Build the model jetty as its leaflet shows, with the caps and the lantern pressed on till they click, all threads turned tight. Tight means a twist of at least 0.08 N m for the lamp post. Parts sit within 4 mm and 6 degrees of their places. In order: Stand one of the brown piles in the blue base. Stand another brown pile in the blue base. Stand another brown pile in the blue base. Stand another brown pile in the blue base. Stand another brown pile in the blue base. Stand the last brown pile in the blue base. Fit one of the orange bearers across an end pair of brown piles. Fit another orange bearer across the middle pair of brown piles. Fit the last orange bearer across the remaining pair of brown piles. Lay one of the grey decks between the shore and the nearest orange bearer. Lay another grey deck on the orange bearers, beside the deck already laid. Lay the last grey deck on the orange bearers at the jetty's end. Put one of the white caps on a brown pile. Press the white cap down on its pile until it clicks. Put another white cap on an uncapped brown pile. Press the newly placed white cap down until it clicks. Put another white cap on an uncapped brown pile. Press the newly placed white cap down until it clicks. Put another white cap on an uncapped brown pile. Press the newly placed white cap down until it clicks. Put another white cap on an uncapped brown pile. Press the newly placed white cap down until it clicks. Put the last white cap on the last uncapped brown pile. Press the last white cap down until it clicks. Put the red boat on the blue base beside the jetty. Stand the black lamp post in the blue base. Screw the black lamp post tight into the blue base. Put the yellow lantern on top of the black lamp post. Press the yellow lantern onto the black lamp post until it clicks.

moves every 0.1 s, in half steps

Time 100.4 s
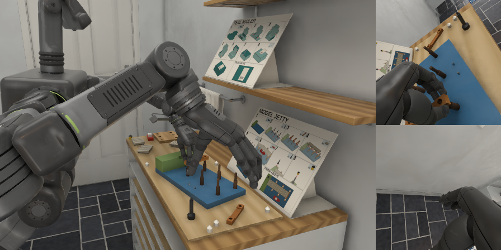C516 R517560378500600500597500477096t515488623i521606624m504606625r487607622l472604602e441539331 L499612517506600501441503581013t515469625i524441625m506441625r490457556l478458551e431551592

L499528502
L499520502
L500508500500500500500
hold
hold
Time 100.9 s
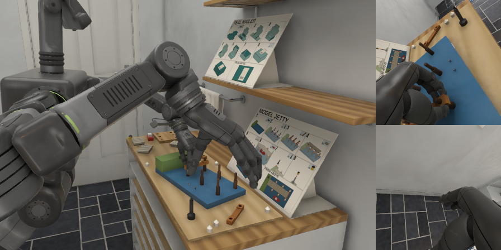C516 R517560378500600500597500477096t515488623i521606624m504606625r487607622l472604602e441539331 L500617517506600501441503581013t515469625i524441625m506441625r490457556l478458551e431552592

hold
hold
hold
hold
hold
hold
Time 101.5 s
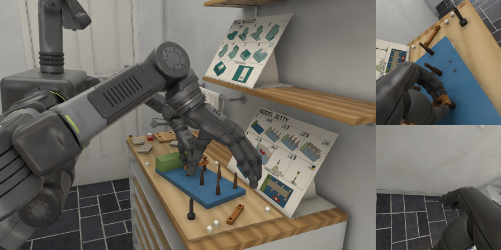C516 R517560378500600500597500477096t515488623i521606624m504606625r487607622l472604602e441539331 L500617517506600501441502581013t515469625i524441625m506441625r490457556l478458551e431552592

hold
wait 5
Lt501485495i498509497m500508496
hold
hold
hold
